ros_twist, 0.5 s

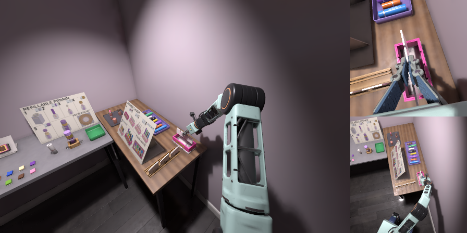R 699 0 115, 46 37 -81, 61 -79 -1, 3. Base. Head -5 35. Camera 7 127 762, 81 -7 -58, -8 -100 0

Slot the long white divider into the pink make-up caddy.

twist: {linear: {x: -0.005, y: 0.006, z: -0.030}, angular: {x: -0.08, y: 0.05, z: 0.00}}
gripper: {position: 0.000}
cmd_vel: {linear: {x: 0.000, y: 0.000}, angular: {z: 0.000}}
head: {pan: 0.00, tilt: 0.00}
